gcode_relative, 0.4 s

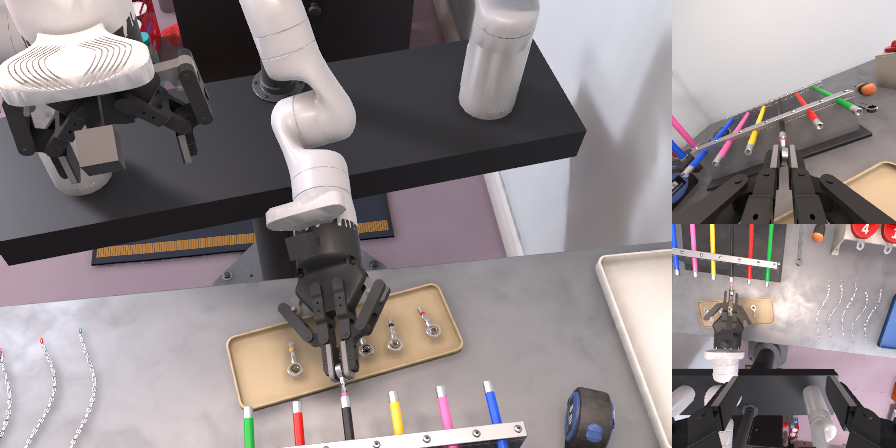R 421 -185 1155, 0 0 -100, 0 -100 0, 85. L 520 -30 897, 98 -12 -14, -16 -92 -37, 9. Camera 836 -104 1609, -56 13 -82, 23 97 -1

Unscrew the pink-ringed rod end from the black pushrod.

T2 G91 G1 X-0.1 Y-0.2 Z-0.1 A-28.5 B4.6 C3.0 S8.6
